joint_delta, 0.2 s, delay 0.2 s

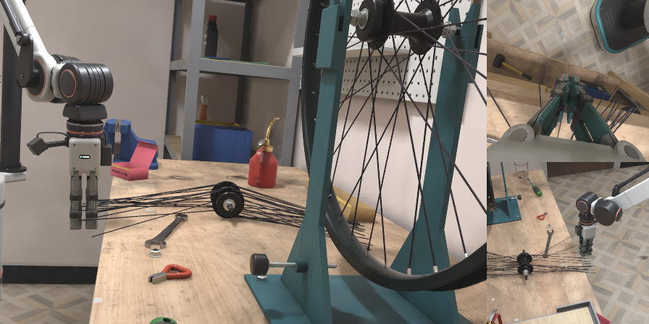R joints 5 25 136 4 92 -55, 565 -31 -5, -3 7 -100, -76 64 7, 5. Torso joints 18. Camera 1302 -673 275, -52 84 -15, 84 54 10

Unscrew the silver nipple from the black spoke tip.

R368443638202267753495
